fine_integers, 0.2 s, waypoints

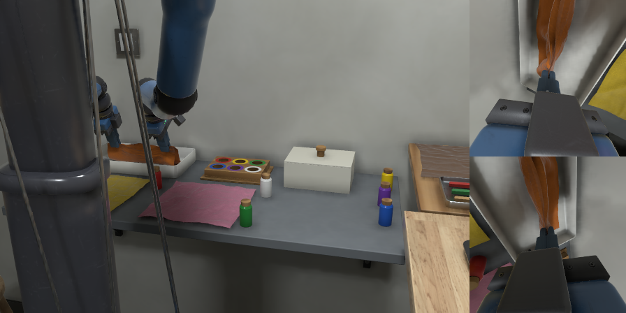R 619 2 876, 42 -7 -90, 89 -16 43, 3. L 650 179 877, 42 -7 -90, -89 16 -43, 2. Base. Camera -855 -387 1360, 94 11 -33, 11 -99 -1
61943,182,87591,21265,17830,4024,292,65023,17894,87679,-18128,21546,-4766,234,0,0,0

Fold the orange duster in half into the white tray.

61002,344,86667,21425,17976,3775,238,64081,18056,86654,-18283,21717,-4534,111,7,10,4
